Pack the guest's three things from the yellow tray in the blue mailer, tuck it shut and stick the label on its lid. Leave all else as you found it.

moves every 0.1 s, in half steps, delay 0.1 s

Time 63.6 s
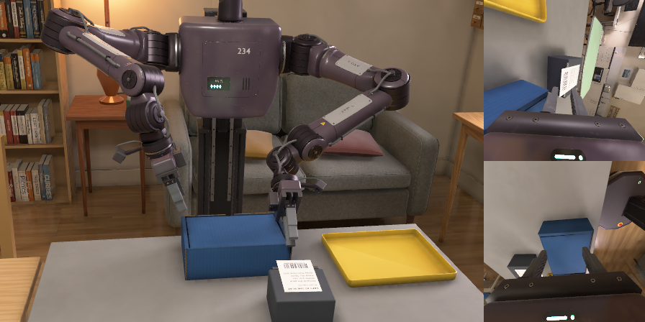C522 R475636520535594503484503599070e400550571 L538650505507551415505414449024e605581589

hold
R501498503500500500460 L499516491501500498500
R501498503500500500460 L500532478
R499500502500500500460 L501532472
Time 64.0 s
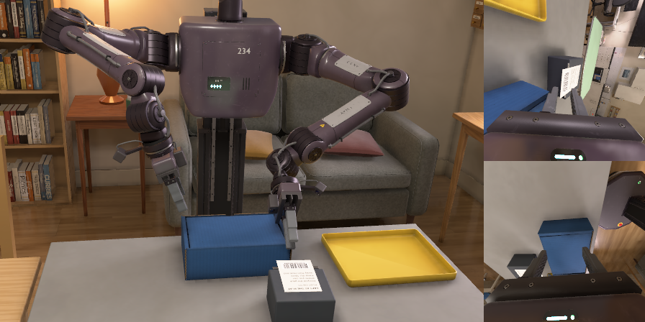C522 R475636520535594503484503599070e400549571 L538653502508551415505414449023e603582588

R499500502 L502524470e475504481
R500502500500500500460 L505526463501500498500
R502502494500500500472 L507524457
L508524471
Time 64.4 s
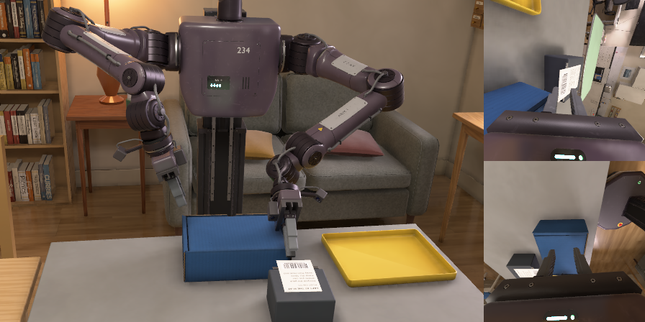C522 R475635521535594503484503599030e401550571 L538653496507552415505415448022e600582585

hold
L507522494
hold
hold
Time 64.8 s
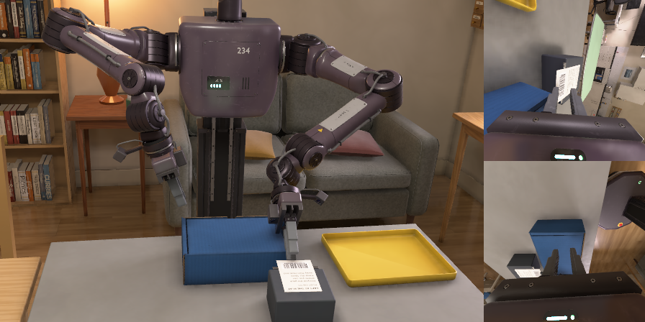C522 R475635520535594503484503599022e401550571 L538653495507553415505415448022e600582585

R501500498
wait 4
R502502494
hold
R502502496
hold
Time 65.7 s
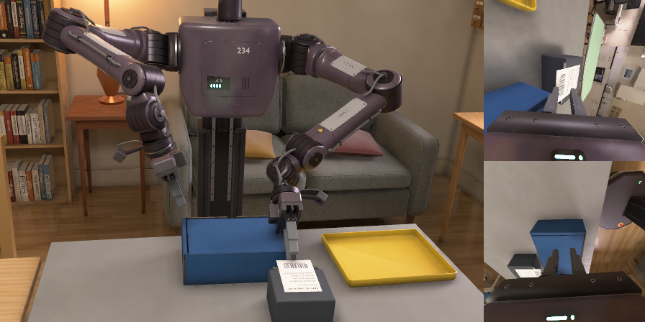C522 R475636520535594503484503599022e401550570 L538653495507553415505415448022e600582585

hold
L507522494499500497478
hold
hold
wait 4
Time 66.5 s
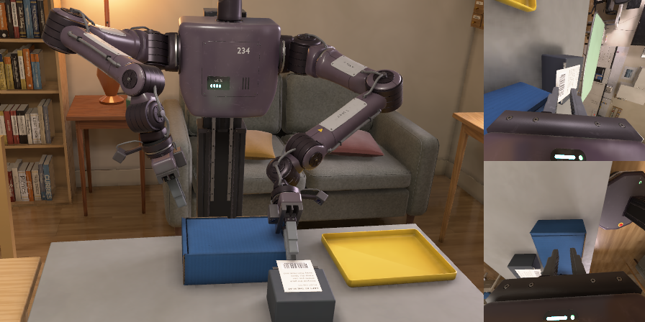C522 R475636520535594503484503599022e401550570 L538653495507553415505415447022e600582585

hold
L508520492496498498500
hold
L502506501
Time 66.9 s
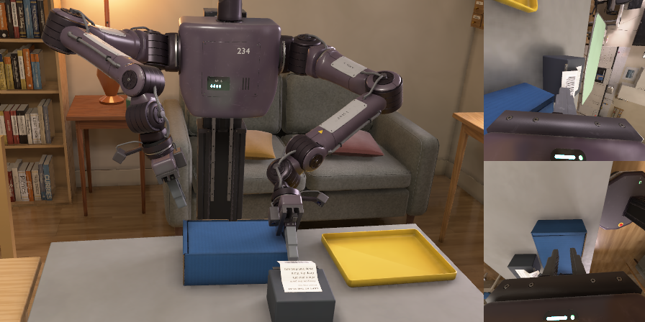C522 R475636519535594503484503599022e401550571 L538655494507554416505416446000e600583585

L504488502
L501466509494504500500
L491440527493514501500
L481430544492524503500
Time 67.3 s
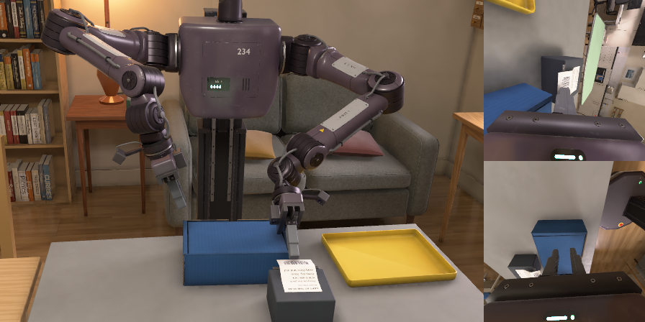C522 R475636519535594503484503599022e401550571 L538651495505553415503415447000e603579587

L474448547491538505500e543454538
R501498503 L470468541491548507500e538458538
L468480534491552507500
L469486533491552507500
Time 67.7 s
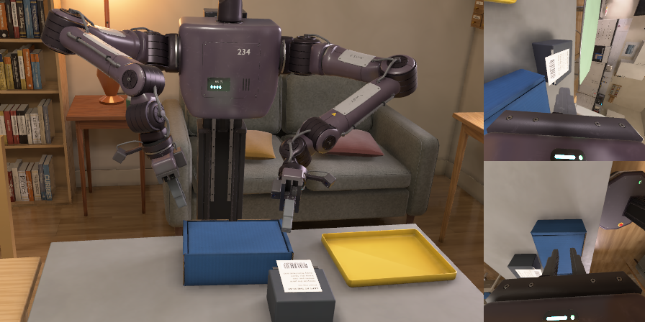C522 R475636519535594503484503599022e401550571 L532640505477547415492412453000e612571596

L469492533491552507500e527516535
Re509494495 L468494534491552507500e520518530
L472496536491552507500
L472494536491552507500
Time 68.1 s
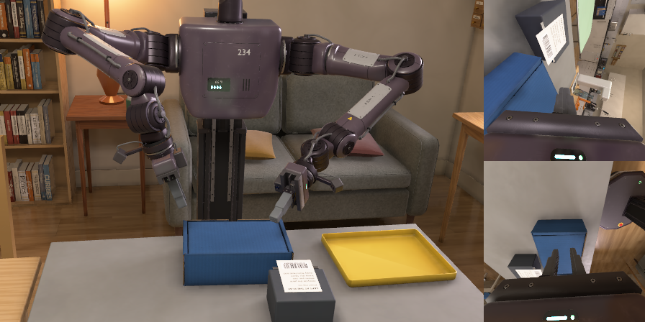C522 R475636519535594503484503599022e401549571 L525639512444540427480408465000e617573603

L471496538492552508500
L472496536492552508500e496512494
L471496538492552508500e492516488
L473496539491554505500
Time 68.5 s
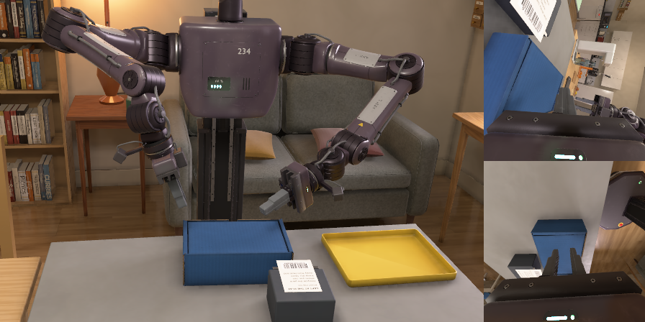C522 R475636519535594503484503599022e401549571 L519638519418532453474405481000e617575603

L475496539491554505500
L477498538493546506500
L487496525496528505500
hold
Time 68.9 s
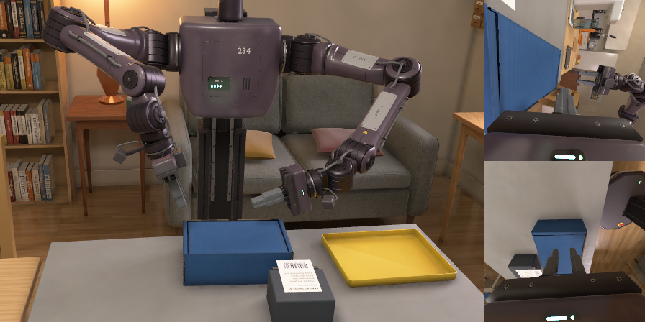C522 R475636519535594503484503599022e401549571 L515638527405527483474404496000e614576598

hold
L502500501500496500524
L518506493501482503500
L539510484501468503500
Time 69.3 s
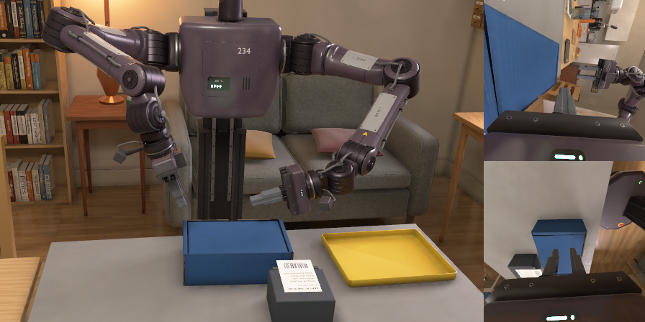C522 R475636519535594503484503599022e401549571 L515638527405526482475403496000e615577600

L556514480501456503500
L563514479500450504500e524516545
L568518479502448505500e520516541
L567518476502448505500e516516535
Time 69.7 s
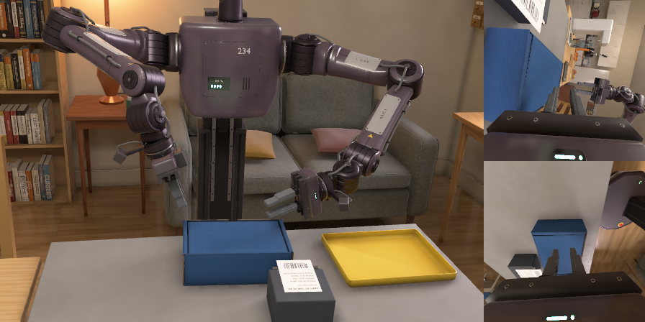C522 R476636519535594503484503599022e401549571 L528641522416524452480403487024e621580610

L561520474500448504500
L558524470500446504500
L551526465502446505500
L541530463502448505500
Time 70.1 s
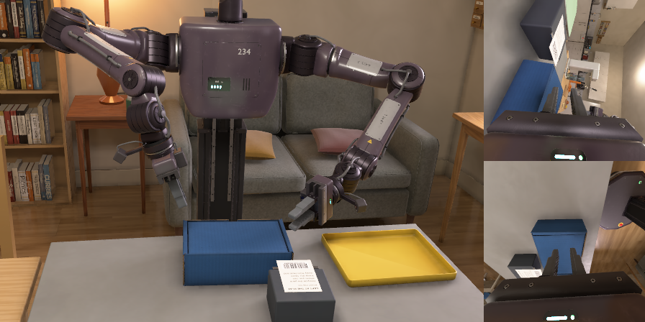C522 R475636519535594503484503599022e401549571 L542646515440522423491403480024e622585614

L530532465500454504500
L519530469501462503500
L509518478499474502500
L505508489499486502500
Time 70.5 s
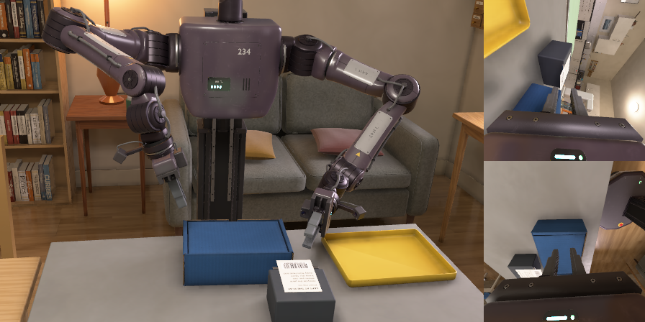C522 R475636519535594503484503599022e401549571 L548653508467521408501403477024e617592609

L501504498500494500500
Le494498489
L499498502
hold
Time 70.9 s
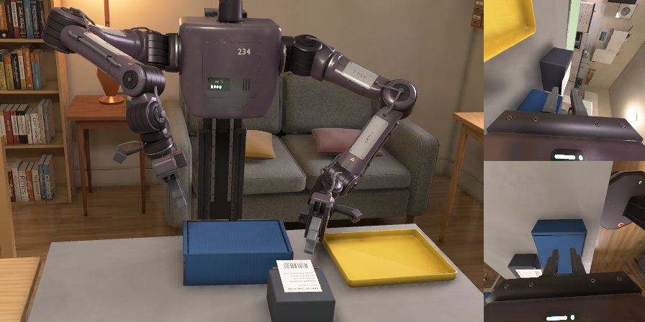C522 R475636519535594503484503599022e401549571 L548654507471521407502403478024e616592608

L498502499
L494506484
L489512469
L487512464500502500500
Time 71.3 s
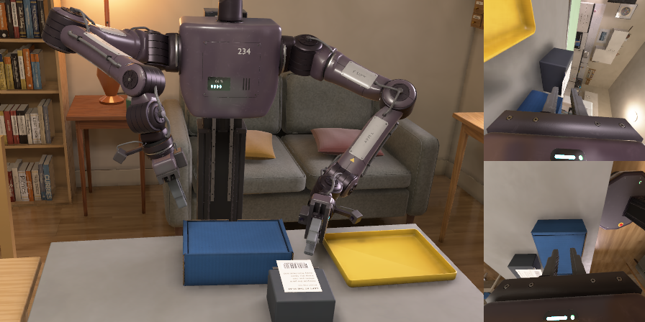C522 R475636519535594503484503599022e401549571 L547655504471521407502403478024e614594605

L488506467
L489500469
L492498473
L494498484
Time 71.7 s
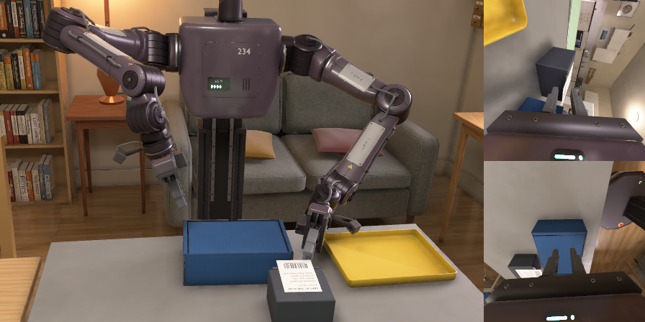C522 R475636519535594503484503599022e401549571 L545656496470521407502403477024e611596601

L497498497
hold
hold
hold
hold
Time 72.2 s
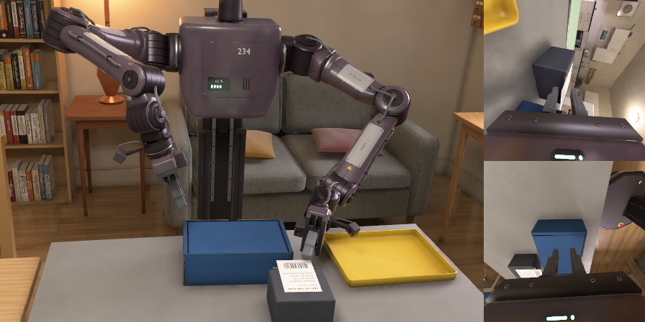C522 R475636519535594503484503599022e401549571 L544656495470521407502403477024e610596600

R498498504
R498498506
R498498506
hold
hold
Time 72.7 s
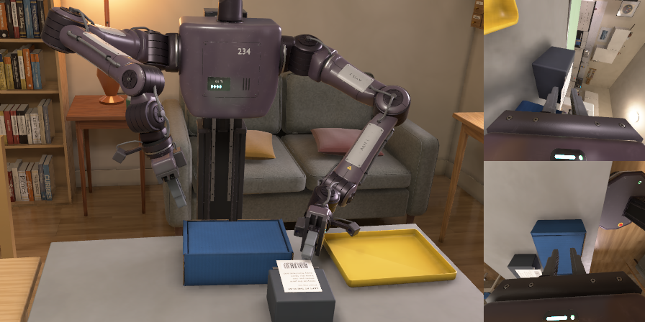C522 R475636520535594503484503599022e400549571 L544656495470521407502403477024e610596600

L499498502500500500476
hold
hold
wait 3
L501500503
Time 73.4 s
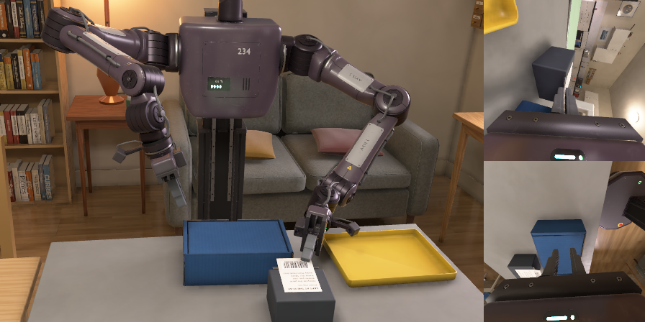C522 R475636520535594503484503599022e400549571 L544656495470521407502403478000e610596600

L500484504
L499464508
L490442524500512500500e524460515
L478432536500526500500
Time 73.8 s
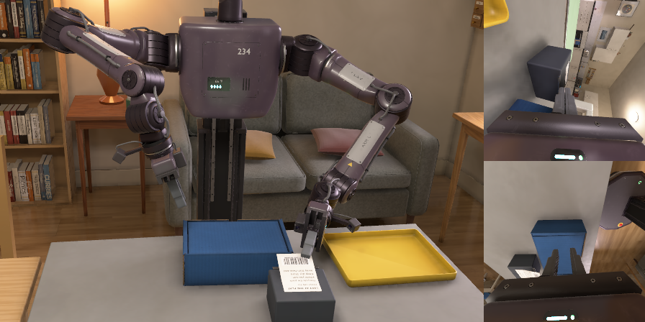C522 R475636519535594503484503599022e400549571 L544651496469521407501403477000e614591602

L468444534500540500500
L462466528500550500500
L461480521503554499500
L462486519503554499500
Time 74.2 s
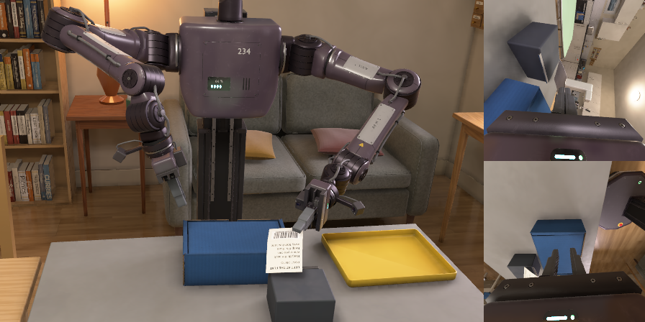C522 R475636520535594503484503599022e400549571 L537641502442521422494403478000e618583606

L462488519500554500500
L464492519500554500500e476488459
L465494520501554498500
L466492518501554498500
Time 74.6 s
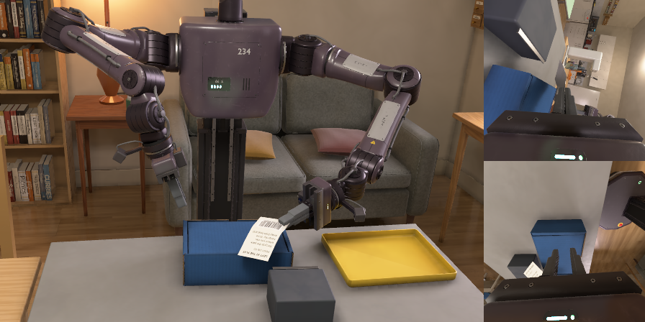C522 R475636520535594503484503599022e400549571 L529639506416522451485403481000e614580599

L466494518501554498500
L467494521500554500500
L469494522502554501500
L471496523503554499500
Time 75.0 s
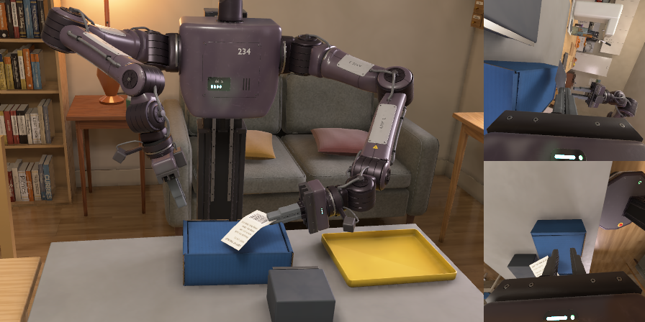C522 R475636520535594503484503599022e400549571 L522638510403523489478403489000e604582588

L472494521501554498500
L474494520500552500500
L483496515500534500500
hold
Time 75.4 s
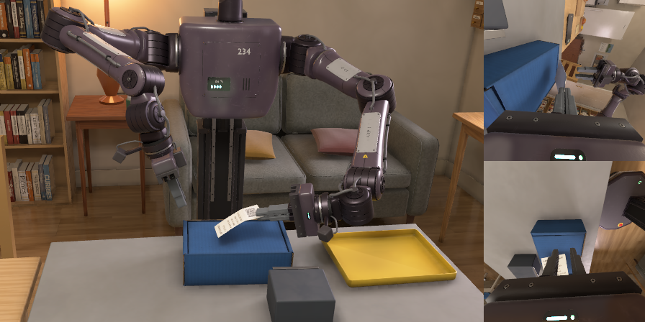C522 R475636520535594503484503599022e400549571 L516637513407524527475403497000e588585578

hold
L504496506500500500500
R506500502 L503500503
R529512499500502500500 L501514503499500497500
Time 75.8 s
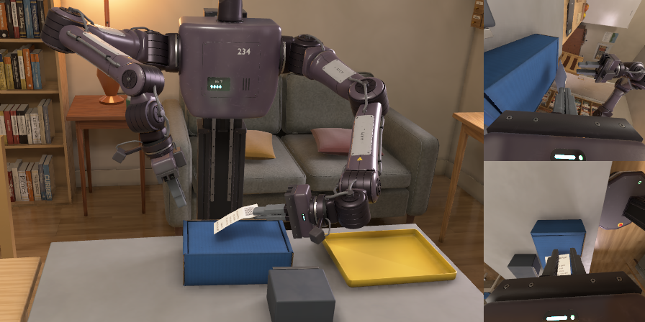C522 R475636520535594503484503599022e400549571 L517637514407524529474403497000e588585578

R560526497501506503500 L501528503500500494500
R575532497501508503500 L505536504501500492500
R578534496500506500500 L507536505501500492500
R566538497498506499500 L504536506500500494500
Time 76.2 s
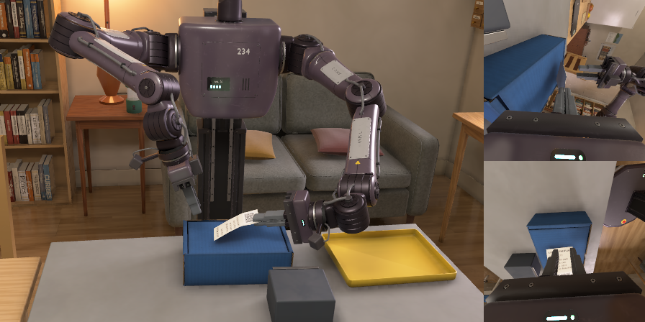C522 R488642519534594502488502599022e411553564 L517644514408528529470405497000e585587577

R554540501e552520474 L502534505499500493500
R536542502500502500500 L500520504
R518542503
R506534502
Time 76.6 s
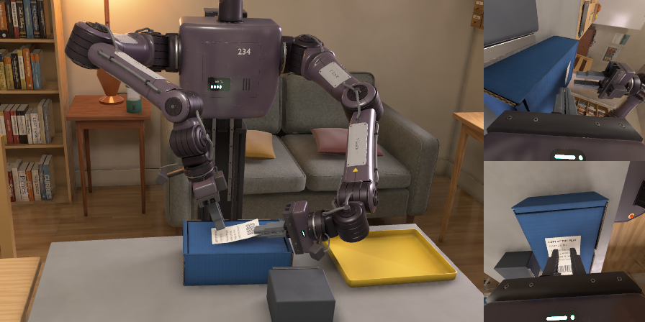C522 R499651518534594502490502600022e419557560 L518650514410531529466406497000e584589576

R499520502
R498508504
R498506504 L500498504
hold
